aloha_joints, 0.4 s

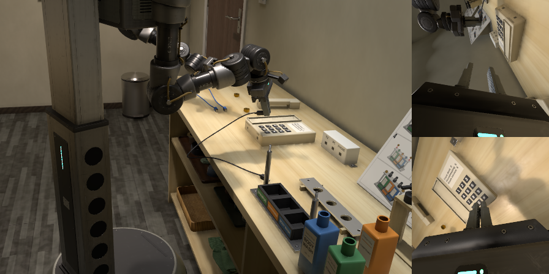R joints -4 -9 22 122 -15 -95 -129, 420 -327 125, 36 -5 -93, -82 -50 -29, 5. L joints 42 20 -82 70 -8 36 95, 506 -62 170, 7 -100 -4, 57 7 -82, 34. Torso joints 885. Base. Camera -656 -1218 615, 61 68 -40, 76 -65 5
[0.740, 0.348, -1.431, 1.217, -0.132, 0.627, 1.661, 0.31, -0.064, -0.164, 0.388, 2.137, -0.266, -1.659, -2.247, 0.04, 0.885, 0.000, 0.000, 0.000]

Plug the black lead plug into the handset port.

[0.738, 0.305, -1.432, 1.185, -0.133, 0.616, 1.656, 0.31, 0.002, -0.058, 0.085, 2.088, -0.393, -1.566, -2.074, 0.00, 0.885, 0.000, 0.000, 0.000]
